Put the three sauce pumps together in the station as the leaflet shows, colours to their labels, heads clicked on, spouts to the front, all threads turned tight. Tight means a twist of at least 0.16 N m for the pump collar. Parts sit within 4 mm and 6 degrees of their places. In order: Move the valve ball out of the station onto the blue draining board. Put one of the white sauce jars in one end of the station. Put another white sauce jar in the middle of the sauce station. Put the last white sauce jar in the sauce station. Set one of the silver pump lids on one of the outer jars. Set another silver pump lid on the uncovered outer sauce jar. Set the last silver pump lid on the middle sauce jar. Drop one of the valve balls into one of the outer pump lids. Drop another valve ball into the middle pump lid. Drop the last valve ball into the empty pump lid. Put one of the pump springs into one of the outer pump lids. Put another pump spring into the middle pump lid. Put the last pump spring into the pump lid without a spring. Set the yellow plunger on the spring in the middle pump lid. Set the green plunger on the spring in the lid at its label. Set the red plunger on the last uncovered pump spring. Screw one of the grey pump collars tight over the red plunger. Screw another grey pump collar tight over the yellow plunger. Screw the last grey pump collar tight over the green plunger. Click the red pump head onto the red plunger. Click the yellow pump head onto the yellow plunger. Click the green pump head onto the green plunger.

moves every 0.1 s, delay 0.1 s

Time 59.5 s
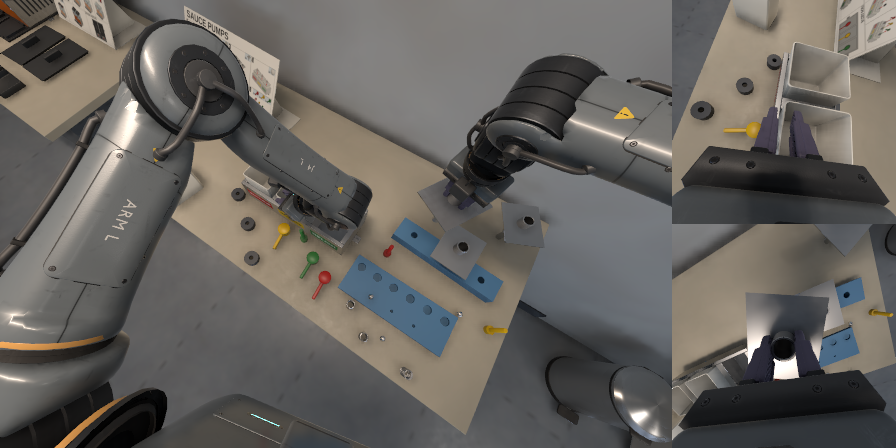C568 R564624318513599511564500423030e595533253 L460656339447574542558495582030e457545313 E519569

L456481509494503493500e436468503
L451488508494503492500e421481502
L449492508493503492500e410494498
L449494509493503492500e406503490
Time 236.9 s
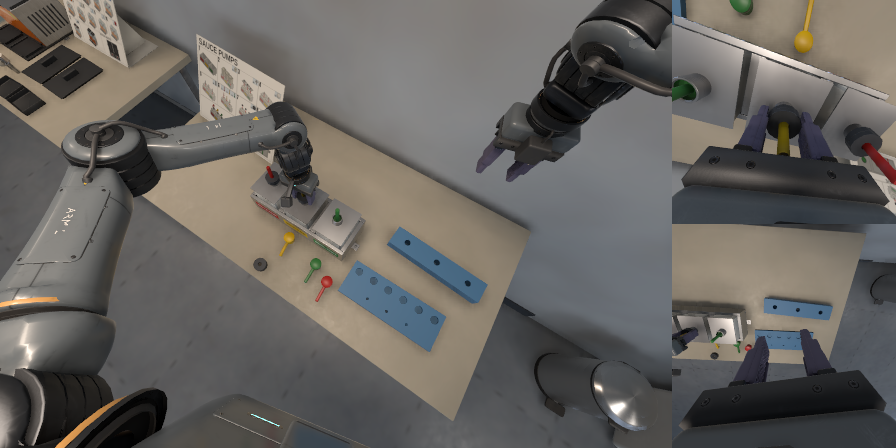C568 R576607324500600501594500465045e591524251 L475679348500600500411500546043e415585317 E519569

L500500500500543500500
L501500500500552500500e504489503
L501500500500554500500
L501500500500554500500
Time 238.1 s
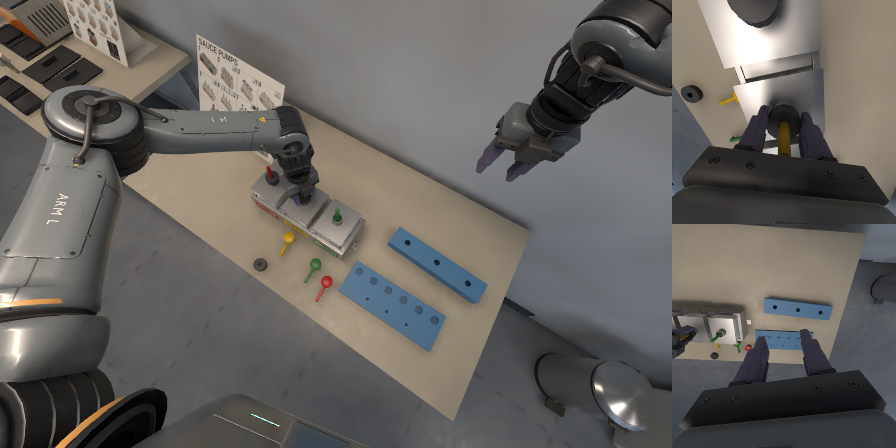C568 R576607324500600501594500465045e591524251 L475680348500600500593500537043e420571319 E519569

L500500500500553500500e508485502
L500500500500554500500e505491502
L500500500500554500500
Re500500500 L499500500500553500500e499499500
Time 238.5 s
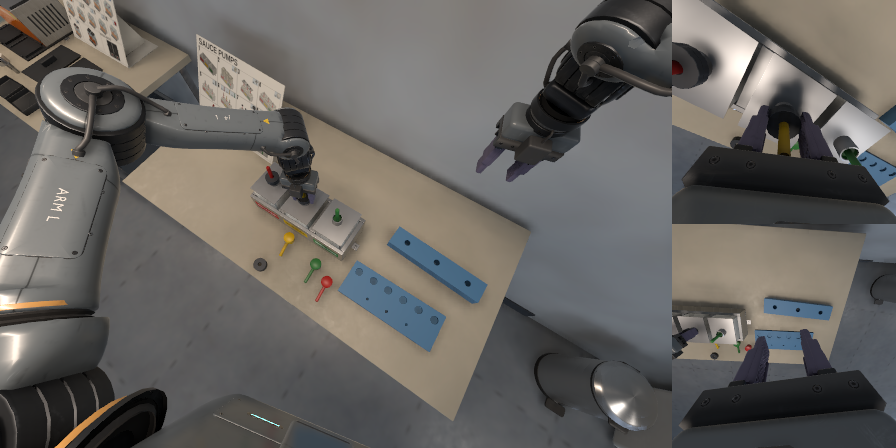C568 R576607324500600501594500465045e591524251 L475680348500600500590500457043e423566320 E519569

L499500500500554500500e499500500
L500500500500554500500e499501501
L500500500500554500500e498502501
L500500500500554500500
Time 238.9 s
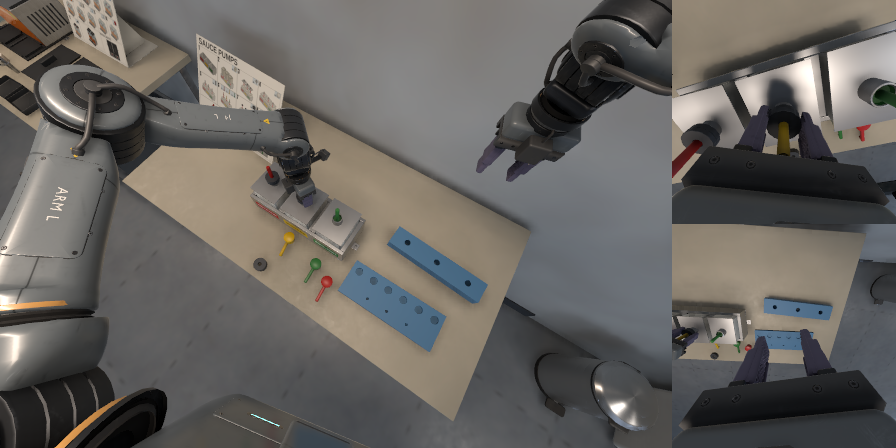C568 R576606324500600501594500465045e591524251 L475680348500600500530500405043e422567320 E519569

Re500500500 L500500500500554500500e499499500
L500500500500554500500
L500500500500554500500
L500500501500554500500
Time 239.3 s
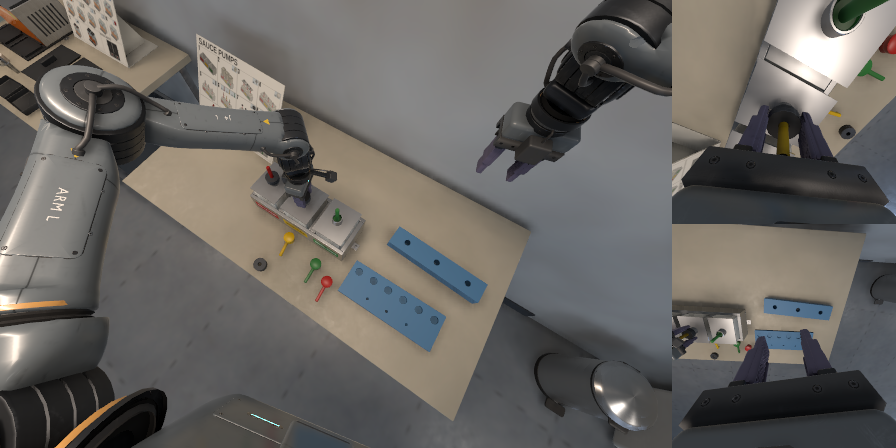C568 R576607324500600501594500465045e591524251 L475680348500600500450500413043e424564320 E519569

L500500501500550500500
L500500501500531500500
hold
hold
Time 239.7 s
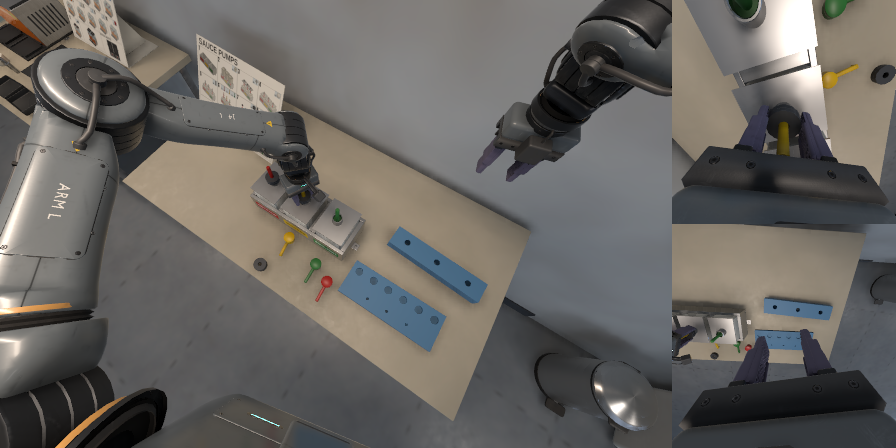C568 R576607324500600501594500465045e591524251 L475680348500600500411500455043e426561320 E519569

L500500500500500500500
L500500500500500500510
L500500500500500500508
hold
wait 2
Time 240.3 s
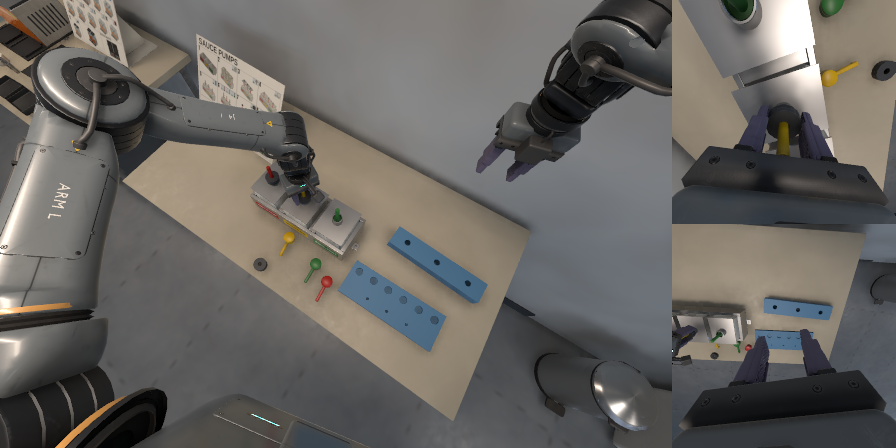C568 R576607324500600501594500465045e591524251 L475680348500600500410500455050e426561320 E519569

hold
L500500500500496500500
L500500500500477500500
L500500500500456500500
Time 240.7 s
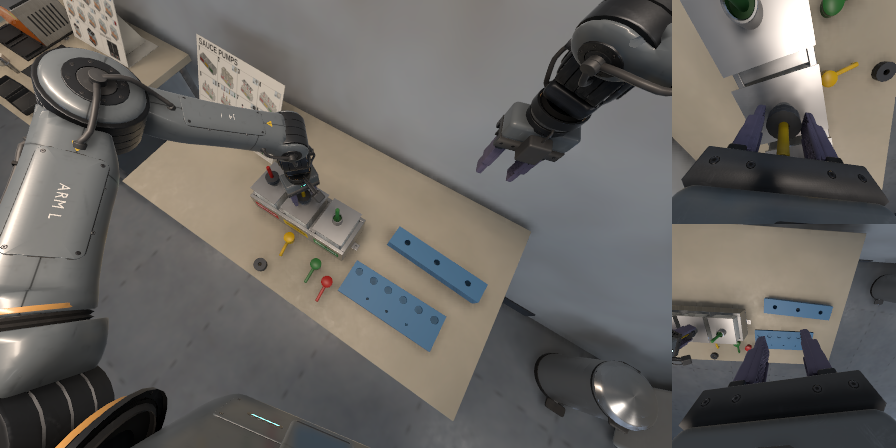C568 R576607324500600501594500465045e591524251 L475680348500600500414500449051e425562320 E519569

L500500500500447500500
L500500500500446500500
L500500500500446500500
L500500500500445499500
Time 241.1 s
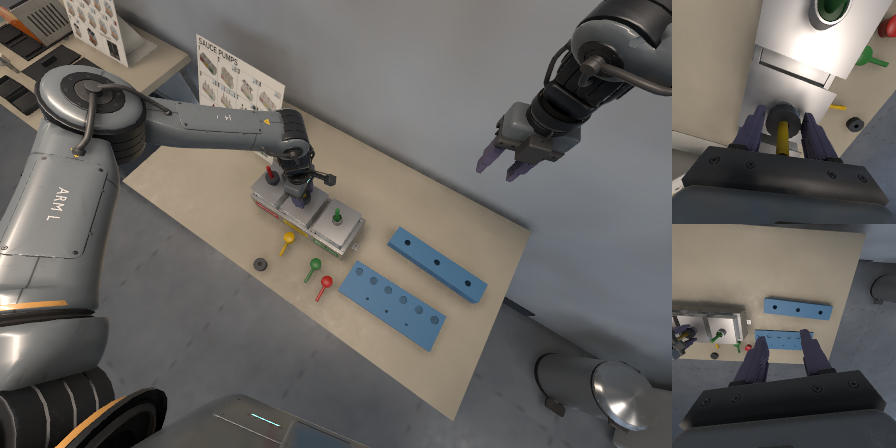C568 R576607324500600501594500465045e591524251 L475680348500600500476500403051e421569320 E519569

L500500500500445499500
L500501500500445500500
L500501500500446500500e498510500
L500500500500446500500
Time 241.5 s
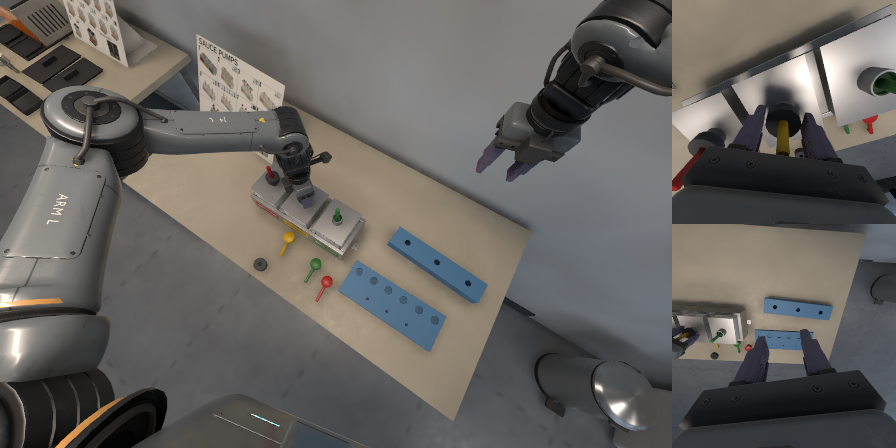C568 R576607324500600501594500465045e591524251 L475680348500600500557500418051e418574319 E519569

L500499500500445500500
L500500499500445500500
L500500500500446500500
L500500500500446500500
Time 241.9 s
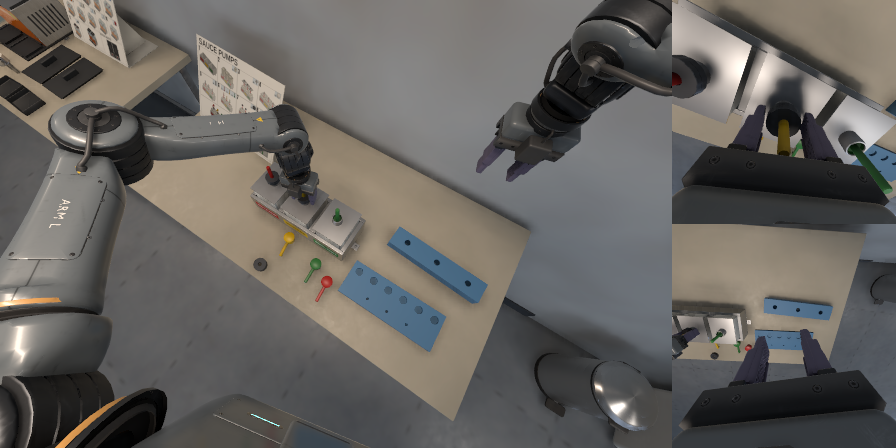C568 R576607324500600501594500465045e591524251 L475680348500600500599500486051e416580318 E519569

L500501500500445500500
L500501500500445500500e498508498
L500500500499446500500
L500500500500446500500
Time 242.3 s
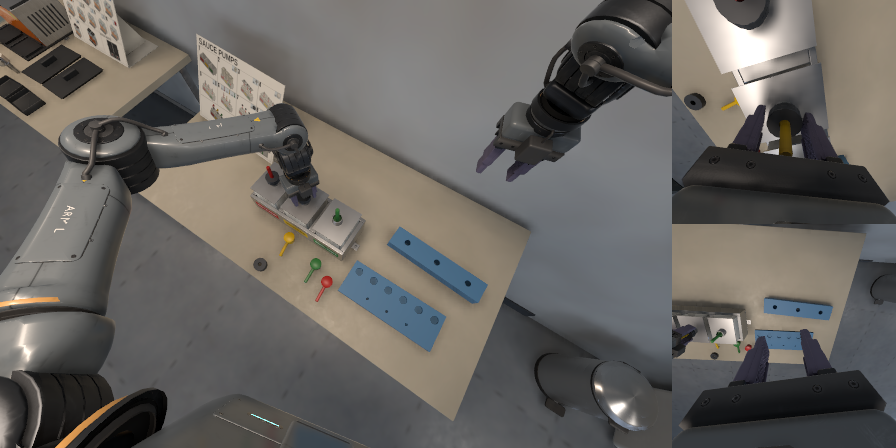C568 R576607324500600501594500465045e591524251 L475680348500600500576500564051e415584317 E519569

L500500500500445500500e498507498
L500500500500445500500e500500500
L500500500500446500500e500499500
L500500500500450500500e500499500
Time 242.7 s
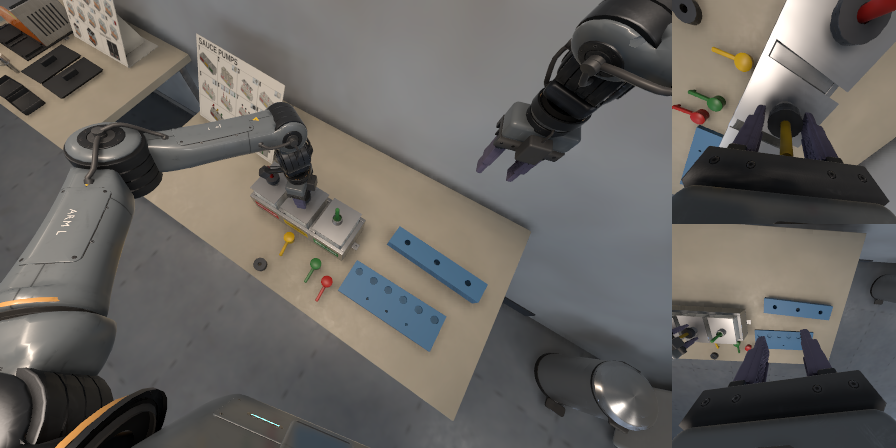C568 R576606324500600501594500465045e591524251 L475680348500600500503500600051e415585317 E519569

L500500500500468500500
hold
hold
L500500500500500500486
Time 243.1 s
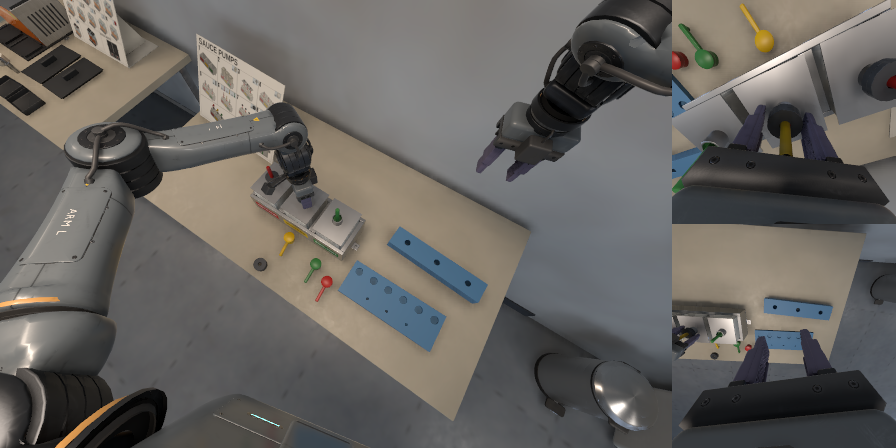C568 R576607324500600501594500465045e591524251 L475680348500600500465500594051e415586317 E519569

hold
hold
hold
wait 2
L500500500500504500500
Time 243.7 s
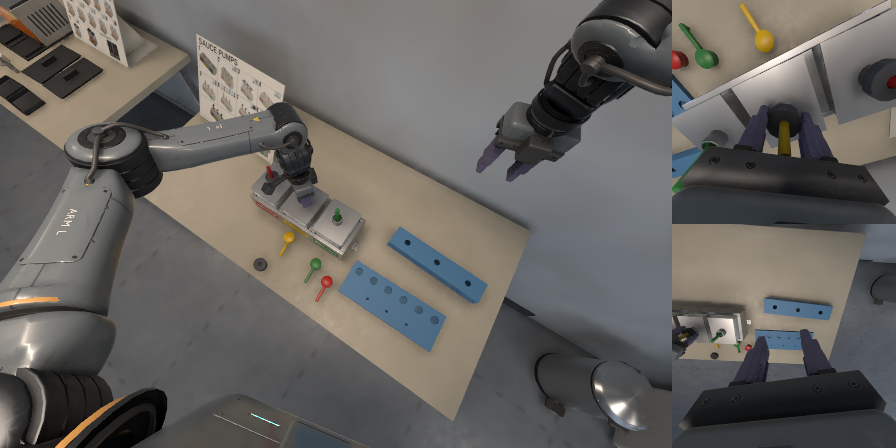C568 R576607324500600501594500465045e591524251 L475680348500600500465500594043e415586317 E519569

L500500500500522500500e502494502
L500500500500540500490
L500500500500549500500
L500500500500551500500
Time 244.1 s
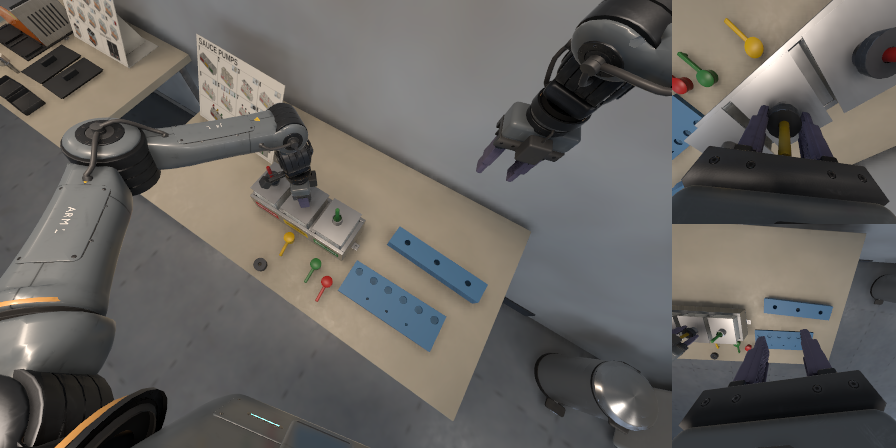C568 R576607324500600501594500465045e591524251 L475680348500600500506500600043e415583317 E519569

L500500500500551500500e504488503
L500500500500550500500
L500500500500550500500
L500500500500551500500
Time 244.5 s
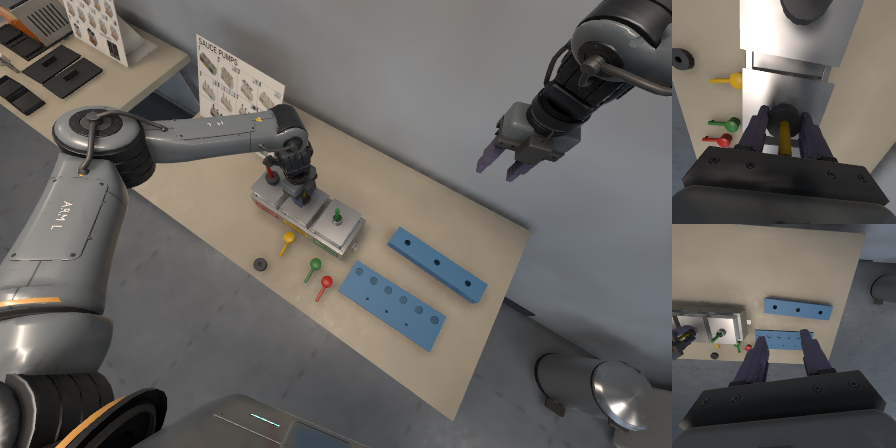C568 R576607324500600501594500465045e591524251 L475680348500600500574500567043e417578318 E519569

L500500500500551500500e506488503
L500500500500551500500
L500500500500551500500
L500500500501551500500
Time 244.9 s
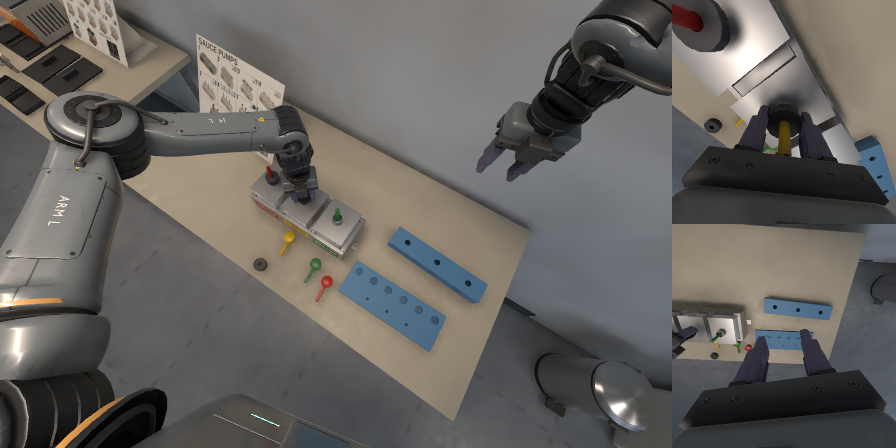C568 R576606324500600501594500465045e591524251 L475680348500600500600500495043e419573319 E519569

L500500500501550500500
L500500500500550500500e508487503
L500500500500551500500
L500500500501551500500
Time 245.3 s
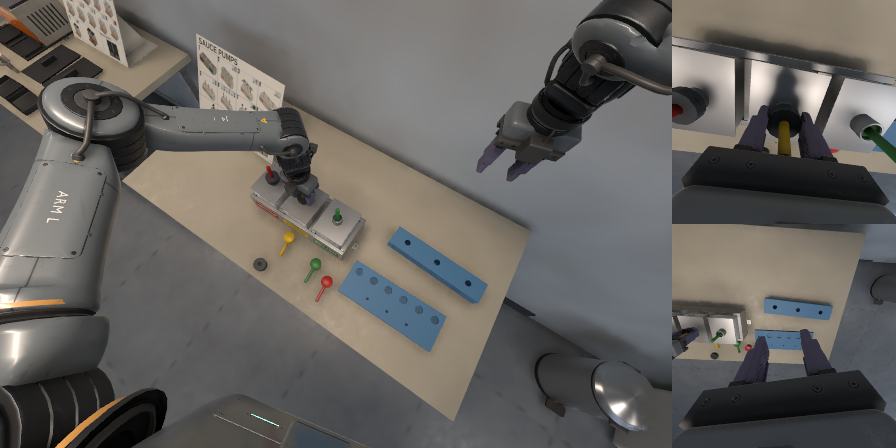C568 R576606324500600501594500465045e591524251 L475680348500600500568499427043e422568320 E519569

L500500500501551500500e502495501
Re500499500 L500500500501551500500e499503500
L500500500500550500500
L500500500500550500500e500499501
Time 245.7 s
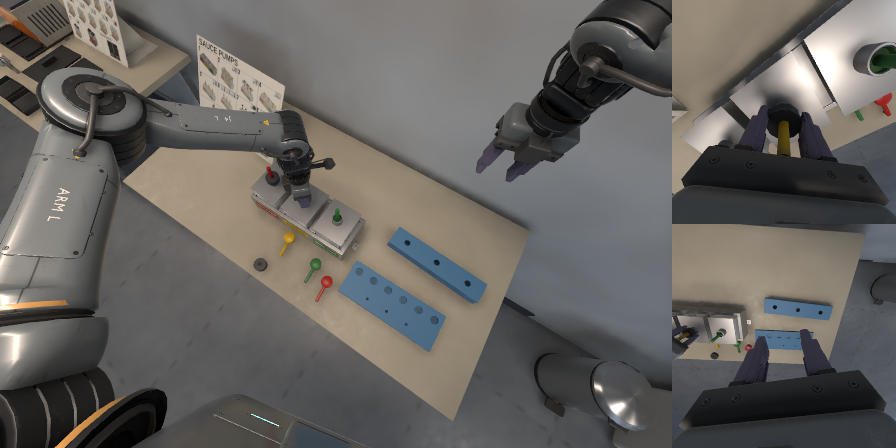C568 R576607324500600501594500465045e591524251 L475680348500600500497500400043e423567320 E519569

L500500500501551500500
L500500500501551500500
L500500500500551500500
L500500500500547500500
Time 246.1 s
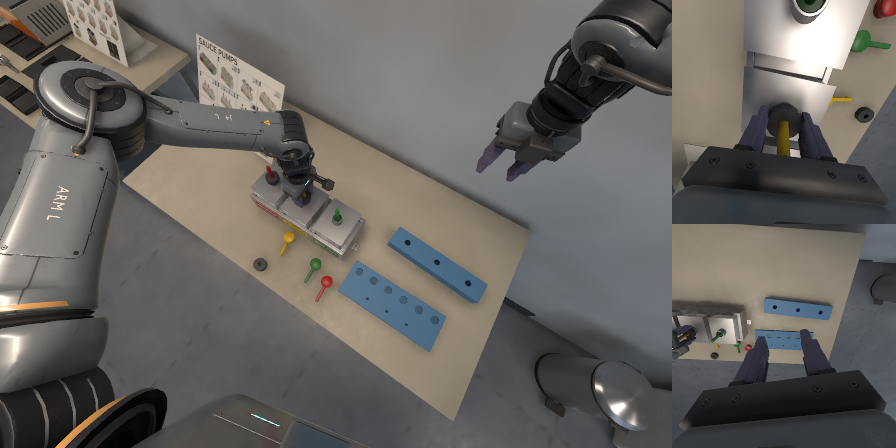C568 R576606324500600501594500465045e591524251 L475680348500600500428500430043e425563320 E519569

L500500500501529500500
hold
hold
L500500500500500500500
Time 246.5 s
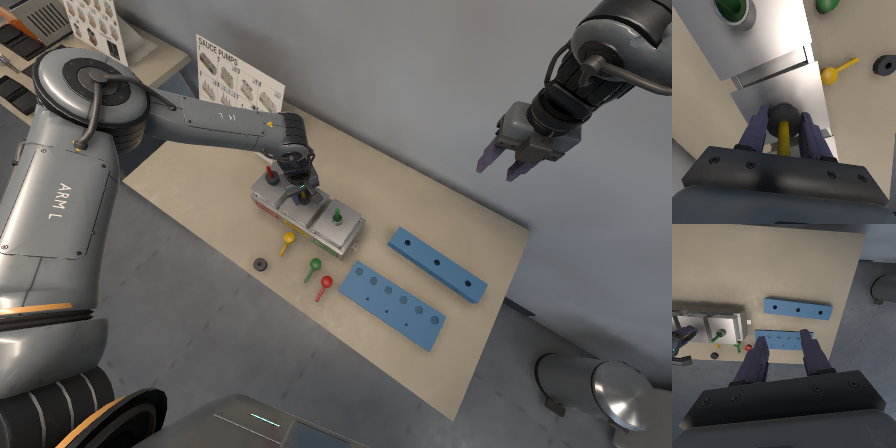C568 R576606324500600501594500465045e591524251 L475680348500600500408500460043e426561320 E519569

hold
hold
L500500500500500499510
L500500500500500499508
hold
